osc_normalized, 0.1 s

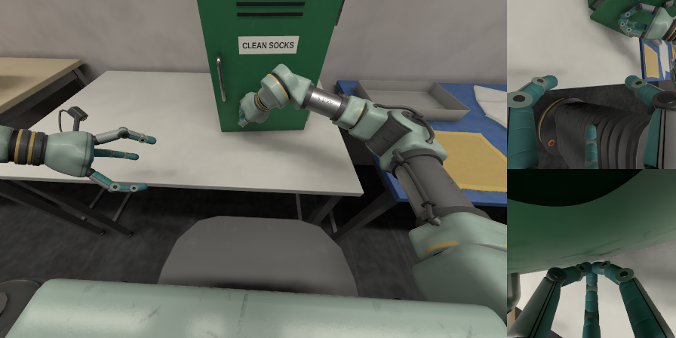R 620 69 904, 51 45 -74, -55 -49 -68, 0, tips 0 -7 146, 6 4 147, -7 4 147. L 356 298 959, 43 -61 -67, 38 -55 74, 111, tips 0 63 147, 55 -32 147, -55 -32 146. Base. Head 3 52. Camera 100 6 1277, 61 3 -79, 5 -100 0

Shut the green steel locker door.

[0.003, 0.001, 0.000, 0.000, 0.000, 0.000, 1.00, 0.000, 0.000, 0.000, 0.000, 0.000, 0.000, 0.000, 0.000, 0.000, 0.000, 0.000, 0.000, 0.000, 0.000, 0.000, -0.56, 0.000, 0.000, 0.000, 0.000, 0.000, 0.000, 0.000, 0.000, 0.000, 0.000, 0.000, 0.000, 0.000, 0.000]
